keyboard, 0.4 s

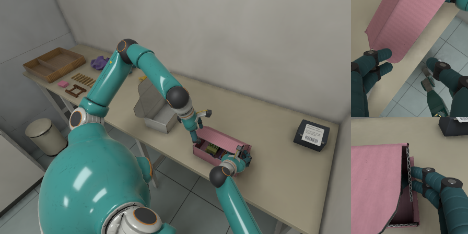R 217 732 470, 54 49 68, 79 -2 -61, 0, tips 0 -7 145, 12 7 146, -12 8 146. L 34 620 506, 28 95 13, -6 15 -99, 50, tips 0 34 145, 12 -33 147, -12 -33 147. Base. Camera 855, -7 71 70, 100 10 0

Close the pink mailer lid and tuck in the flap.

L> d37 f5 w6 k3 e14 j8
